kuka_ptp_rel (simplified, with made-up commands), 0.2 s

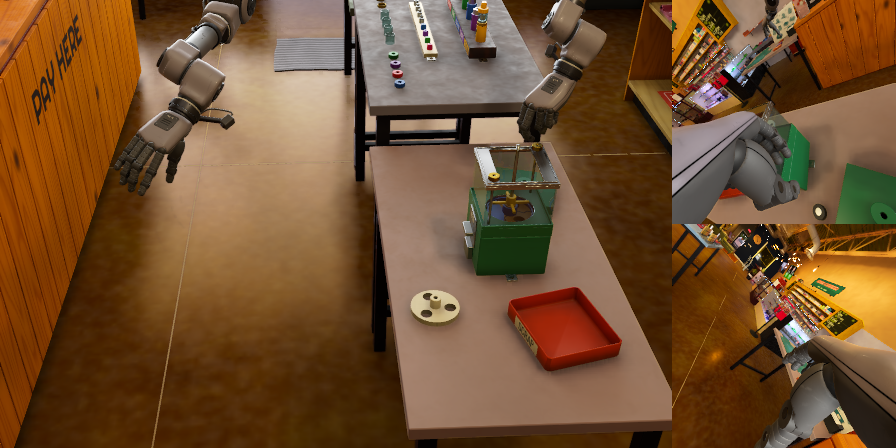R joints 25 6 67 156 37 -161, 685 -275 284, 31 -29 -90, 92 -15 37, 96, tips 15 -12 123, 26 105 124, 5 106 125, -16 106 122, -40 102 103. L joints -53 69 110 87 -14 -49, 231 447 230, 1 1 -100, -75 66 0, 30, tips 15 -24 124, 23 -70 125, 5 -69 125, -11 -40 66, -27 -38 60. Torso joints 672. Base. Camera 1967 384 1179, -79 -18 -58, -22 98 -1

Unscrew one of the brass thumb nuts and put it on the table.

R: PTP_REL {A1 0.05, A2 0.01, A3 -0.04, A4 0.01, A5 -0.01, A6 -0.01}
L: PTP_REL {A1 6.98, A2 2.39, A3 -3.29, A4 14.95, A5 -13.42, A6 -21.28}
L: GRIP(29.8)
